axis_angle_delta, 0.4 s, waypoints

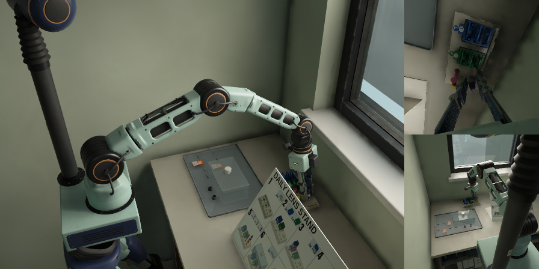R 711 -12 52, 11 -17 -98, 85 53 0, 26. Base. Camera 63 -978 1110, 22 79 -58, 96 -29 -4

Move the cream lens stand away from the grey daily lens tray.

position: -0.3 0.5 4.8; rotation: -0.21 0.37 -0.90 1.3; gripper: 4.7
base: 0.0 0.0 0.0
